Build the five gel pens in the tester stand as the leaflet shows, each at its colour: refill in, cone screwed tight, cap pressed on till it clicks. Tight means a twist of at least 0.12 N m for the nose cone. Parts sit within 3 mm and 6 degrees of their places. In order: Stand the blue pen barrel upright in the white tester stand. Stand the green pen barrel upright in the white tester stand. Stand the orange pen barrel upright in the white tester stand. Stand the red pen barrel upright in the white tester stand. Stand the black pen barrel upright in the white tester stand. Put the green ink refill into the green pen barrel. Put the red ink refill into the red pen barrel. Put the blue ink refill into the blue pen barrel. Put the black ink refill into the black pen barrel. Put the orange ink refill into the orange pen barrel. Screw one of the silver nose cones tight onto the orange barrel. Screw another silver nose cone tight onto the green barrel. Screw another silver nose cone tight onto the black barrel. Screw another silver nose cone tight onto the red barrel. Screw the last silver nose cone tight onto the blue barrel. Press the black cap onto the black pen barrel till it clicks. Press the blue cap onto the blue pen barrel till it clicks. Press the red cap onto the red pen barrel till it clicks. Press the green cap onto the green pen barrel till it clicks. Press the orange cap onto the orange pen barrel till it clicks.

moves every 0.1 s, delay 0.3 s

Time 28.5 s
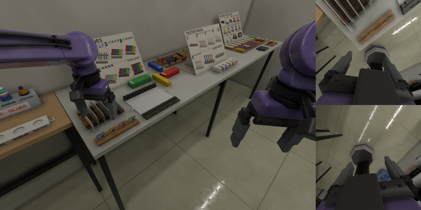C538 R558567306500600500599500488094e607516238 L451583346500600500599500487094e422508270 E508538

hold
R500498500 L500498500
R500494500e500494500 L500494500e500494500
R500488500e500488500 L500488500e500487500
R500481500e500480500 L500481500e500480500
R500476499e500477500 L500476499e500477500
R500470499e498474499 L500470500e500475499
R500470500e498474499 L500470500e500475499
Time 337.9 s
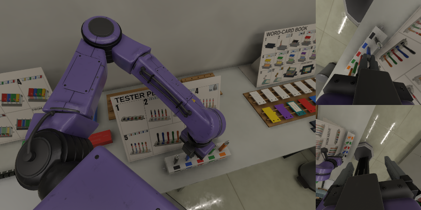C553 R587562274500600500581500442094e597511190 L530634299500600500440500580011e465550344 E536554

L500500500500542500500e497514503
L500500500500498500500
hold
L500500500500484500500
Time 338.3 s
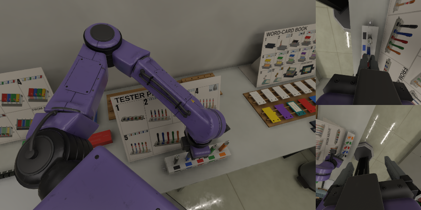C553 R587562274500600500581500442094e597511190 L530634298500600500491500600011e464555345 E536554

hold
hold
hold
L500500500500507500500
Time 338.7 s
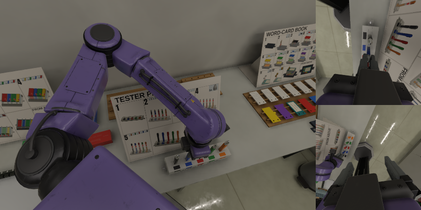C553 R587562274500600500581500442094e597511191 L530634299500600500483500598011e464555345 E536554

L500500499500514500500
L500500499500517500500
L500500500500516500500
L500500500500511500500
hold
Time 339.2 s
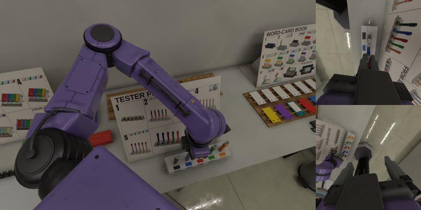C553 R587562274500600500581500442094e597511191 L530634299500600500490500600011e464555345 E536554

hold
hold
L500500499500501500521
hold
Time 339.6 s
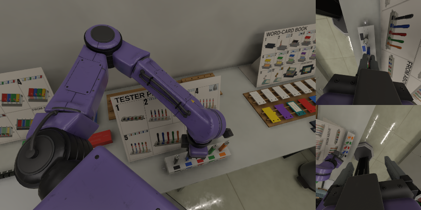C553 R587562274500600500581500442094e597511191 L530634299500600500504500600011e464556345 E536554

hold
hold
L500492501
L500478502e494490499
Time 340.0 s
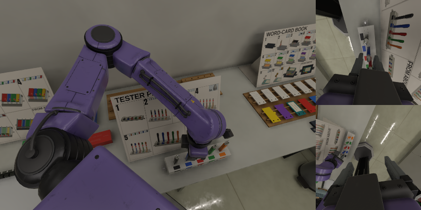C553 R587562274500600500581500442094e597511191 L530634298500600500505500600032e464556345 E536554

L502463511500495500500e487482498
L504453525500487500500e480477497
L504448540500480500500e474474495
L502446548500475500500e471475494
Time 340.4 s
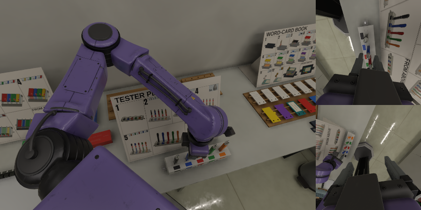C553 R587562274500600500581500442094e597511191 L530629299500600500505500600032e463555345 E536554

L497446552500472501500
L491448554500470501500
L485451556500468501500
L478456557500467500500
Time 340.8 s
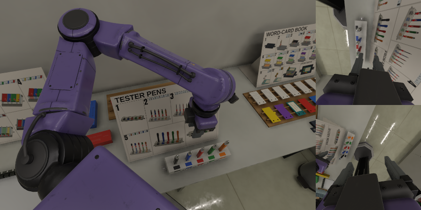C553 R587562274500600500581500442094e597511191 L531610313501600500480500598032e455546344 E536554

L470463558500466500500
L462471559500465501500e464499491
L455484557500465501500
L449499554500464501500
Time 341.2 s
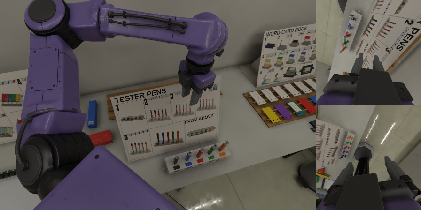C553 R587562274500600500581500442094e597511191 L525593333501600500443501582032e443539340 E536554

L446515548500464501500
L444530540500464501500
L446542531501465502500
L449552523501465502500
